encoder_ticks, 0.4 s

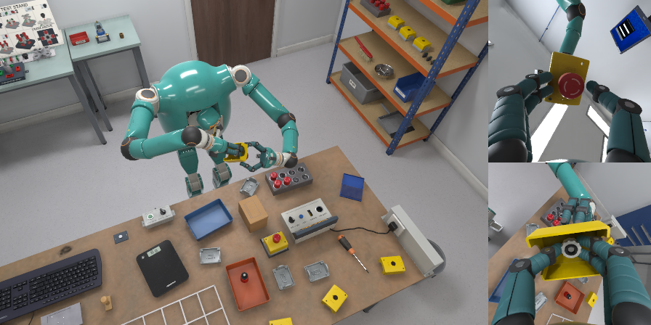R joints 101 49 -47 84 -67 78 -163, 507 11 439, 6 70 -72, 68 50 54, 19, tips 0 -18 144, 12 18 146, -12 18 146. L joints 59 40 -28 79 -13 64 48, 512 47 409, -15 -88 45, 67 -42 -61, 51, tips 0 35 145, 12 -34 147, -12 -33 147. Torso joints 468. Base. Camera 1306 -321 1564, -53 25 -81, 41 91 1
3202,2611,1518,3003,1290,2936,193,19,0,-18,144,12,18,146,-12,18,146,2725,2502,1726,2947,1903,2772,2591,51,0,35,145,12,-34,147,-12,-33,147,468,0,0,2048

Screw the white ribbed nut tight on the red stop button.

3202,2611,1518,3003,1291,2936,193,4,0,18,123,12,-12,131,-12,-12,131,2688,2468,1662,2962,2121,2745,2944,52,0,35,145,12,-34,147,-12,-34,147,468,0,0,2048
